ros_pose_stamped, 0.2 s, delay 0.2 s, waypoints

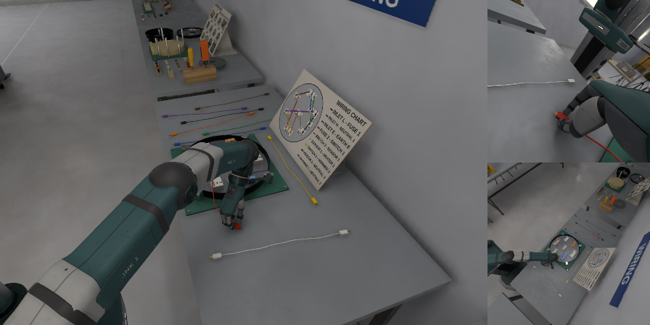R 447 386 13, 10 -12 -99, -81 -58 -1, 3, tips 16 33 123, 16 57 124, 7 43 70. Base. Camera 317 -184 766, 20 74 -65, 96 -27 0
pose: {position: {x: 0.4467, y: 0.3863, z: 0.0135}, orientation: {x: 0.886, y: -0.456, z: 0.072, w: 0.031}}
gripper: {position: 0.0025}
thumb: {thumb_x: 0.0159, thumb_y: 0.0328, thumb_z: 0.1234}
index: {index_x: 0.0162, index_y: 0.0571, index_z: 0.1238}
middle: {middle_x: 0.0066, middle_y: 0.0435, middle_z: 0.0702}
base: {forward: 0.0000, left: 0.0000, turn_left: 0.000}

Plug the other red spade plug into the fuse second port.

pose: {position: {x: 0.4454, y: 0.3848, z: 0.0097}, orientation: {x: 0.890, y: -0.449, z: 0.068, w: 0.034}}
gripper: {position: 0.0000}
thumb: {thumb_x: 0.0159, thumb_y: 0.0413, thumb_z: 0.1215}
index: {index_x: 0.0171, index_y: 0.0520, index_z: 0.1221}
middle: {middle_x: 0.0066, middle_y: 0.0435, middle_z: 0.0662}
base: {forward: 0.0000, left: 0.0000, turn_left: -0.001}
